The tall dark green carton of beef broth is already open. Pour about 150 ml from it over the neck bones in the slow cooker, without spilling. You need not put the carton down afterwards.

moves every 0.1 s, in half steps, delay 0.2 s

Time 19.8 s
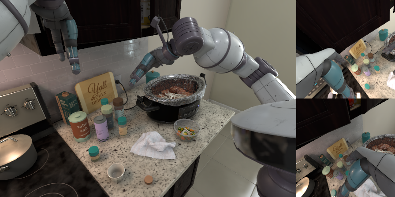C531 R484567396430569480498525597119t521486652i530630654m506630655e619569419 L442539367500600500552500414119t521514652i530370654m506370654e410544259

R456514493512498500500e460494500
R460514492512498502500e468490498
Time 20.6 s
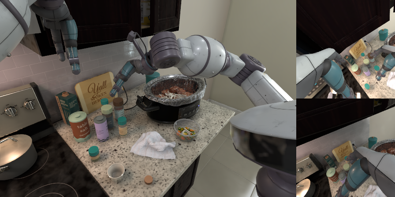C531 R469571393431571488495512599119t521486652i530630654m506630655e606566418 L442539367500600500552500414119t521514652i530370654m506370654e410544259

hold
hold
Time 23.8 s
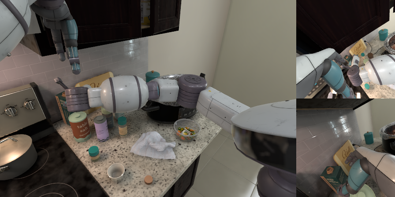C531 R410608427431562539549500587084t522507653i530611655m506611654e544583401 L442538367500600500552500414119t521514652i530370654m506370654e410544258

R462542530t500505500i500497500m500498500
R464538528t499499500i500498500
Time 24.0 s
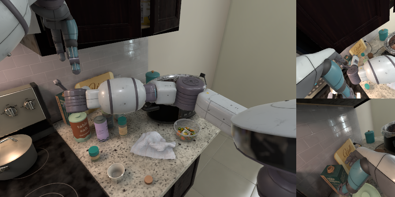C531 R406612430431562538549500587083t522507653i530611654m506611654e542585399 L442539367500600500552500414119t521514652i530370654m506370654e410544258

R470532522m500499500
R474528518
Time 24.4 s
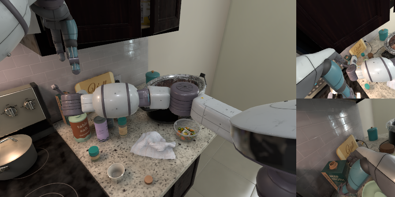C531 R400619435431562538549500587082t521507653i530609654m506609654e536589395 L442538367500600500552500414119t521514652i530370654m506370654e410544259

R476524514
R480520510e482506484
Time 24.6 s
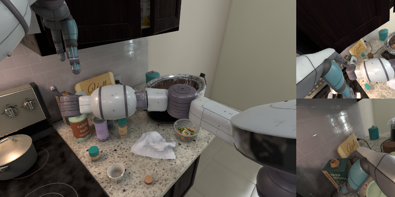C531 R397622437431562538549500587082t521507653i530609654m506609654e534591393 L442538367500600500552500414119t521514652i530370654m506370654e410544259

R486512508
R494504502
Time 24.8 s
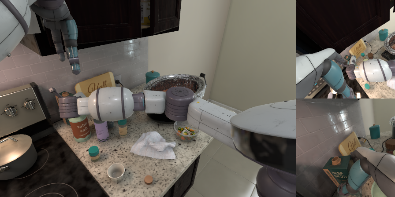C531 R395625438431562539549500587082t521507653i530609654m506609654e532592391 L442539367500600500552500414119t521514652i530370654m506370654e410544259

hold
R500500500
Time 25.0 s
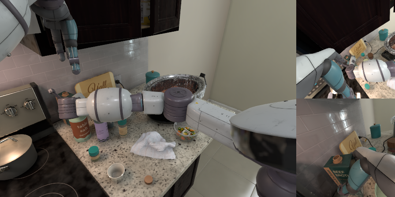C531 R394625439431562539549500587082t521507653i530609654m506609654e531592390 L442538367500600500552500414119t521514652i530370654m506370654e410544259

hold
Rt500502500i500497500m500498500
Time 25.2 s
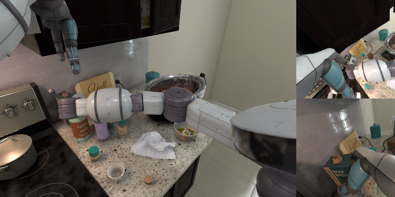C531 R394625438431561539549500587082t521507653i530609654m506609654e531592390 L442538367500600500552500414119t521514652i530370654m506370654e410544259

Rt500505500i500494500m500495500
Rt500505500i500494500
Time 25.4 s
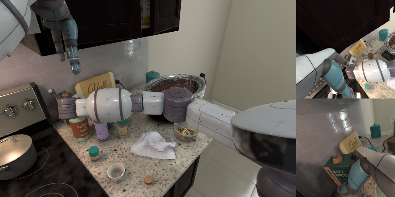C531 R394625439431562539549500587081t521507653i530609654m506609654e531592390 L442539367500600500552500414119t521514652i530370654m506370654e410544259

Rt500505500i500494500m500495500
Rt500504500i500495500m500495500
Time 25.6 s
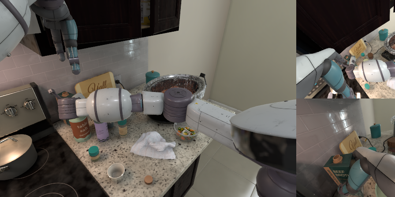C531 R394625438431561539549500587074t521511653i530604654m506605655e531592390 L442538367500600500552500414119t521514652i530370654m506370654e410544259

Rt500504500i500495500m500495500
Rt500504500i500495500m500495500
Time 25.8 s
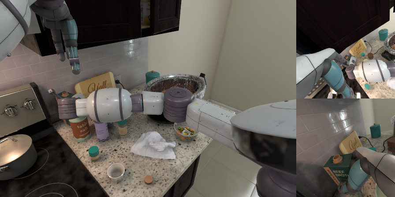C531 R394625438431561539549500587068t521513653i530601654m506602655e531592390 L442538367500600500552500414119t521514652i530370654m506370654e410544259

Rt500504500i500495500m500495500
Rt500504500i500495500m500495500
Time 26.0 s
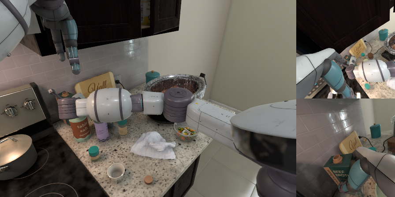C531 R394625438431561539549500587063t521515653i530598654m506599655e531592390 L442538367500600500552500414119t521514652i530370654m506370654e410544259

Rt500504500i500501500m500495500
Rt500504500m500495500
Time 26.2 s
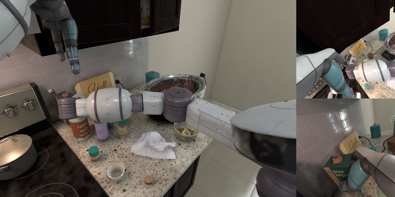C531 R394625439431561539549500587058t521518653i530596654m506596655e531592390 L442538367500600500552500414119t521514652i530370654m506370654e410544259

Rt499500500i500499500m500499500
Rt500509499i500492500m500496499
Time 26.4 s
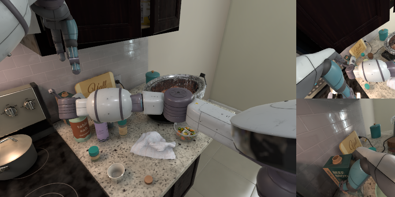C531 R394625439431561539549500587056t522519653i530597654m506595655e531592390 L442538367500600500552500414119t521514652i530370654m506370654e410544259

Rt501520497i500485498m500493498
Rt502527495i500483497m500490497
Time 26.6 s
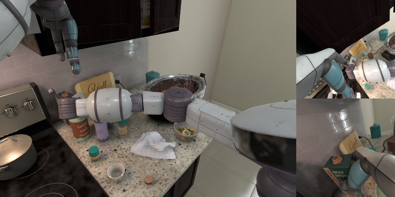C531 R394625439431561539549500587055t521520653i530595655m506595655e531592390 L442538367500600500552500414119t521514652i530370654m506370654e410544259

hold
Rt502527494i500481496m500488497
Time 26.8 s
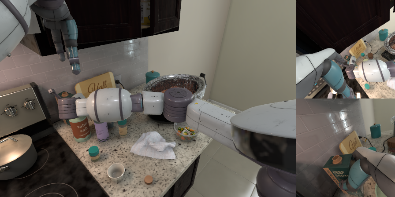C531 R394625439431561539549500587052t521522653i530594654m506594654e531592390 L442539367500600500552500414119t521514652i530370654m506370654e410544259

hold
hold
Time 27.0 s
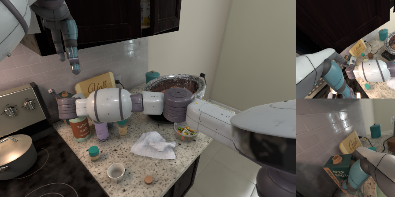C531 R394625439431561539549500587051t521522653i530593654m506594654e531592390 L442538367500600500552500414119t521514652i530370654m506370654e410544259

hold
hold
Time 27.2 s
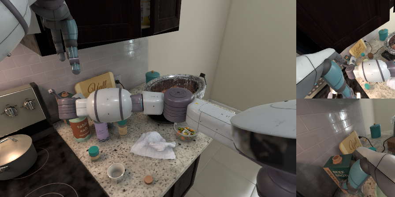C531 R394625438431561539549500587051t521522653i530593654m506594654e531592390 L442538367500600500552500414119t521514652i530370654m506370654e410544259

hold
hold
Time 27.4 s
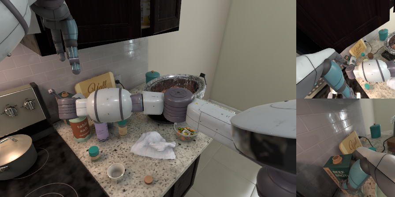C531 R394625438431561539549500587051t521522653i530593654m506594654e531592390 L442538367500600500552500414119t521514652i530370654m506370654e410544259

hold
R500492500
R502484498
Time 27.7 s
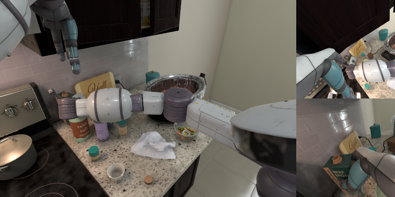C531 R394625439431561539549500587051t521522653i530593654m506594654e531592390 L442538367500600500552500414119t521514652i530370654m506370654e410544259

R506468498
R508454496
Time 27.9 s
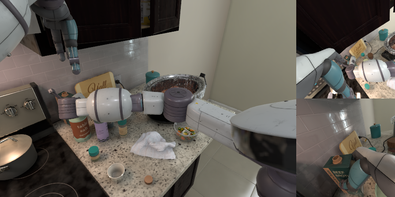C531 R394624438431562539549500587051t521522653i530593654m506594654e531591391 L442539367500600500552500414119t521514652i530370654m506370654e410544259

R510444494e508468506
R510448494e508468506
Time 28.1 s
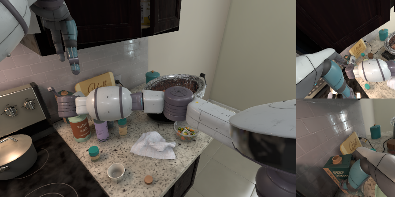C531 R394620438431561539549500587051t521522653i530593654m506594654e532590391 L442539367500600500552500414119t521514652i530370654m506370654e410544259

R508460496e504474504
R504476498
